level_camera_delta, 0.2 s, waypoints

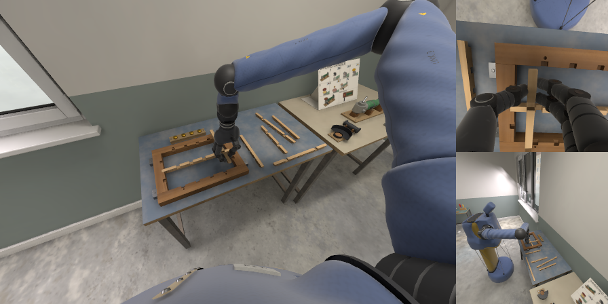R -9 552 481, -2 100 -1, -91 -3 -40, 9, tips 0 -17 176, 15 15 178, -15 15 177. Base. Head -5 47. Camera 644, 0 74 68, 100 0 0

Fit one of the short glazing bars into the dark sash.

R454503475500501500491t500528485i500477490m500479490 B500500500
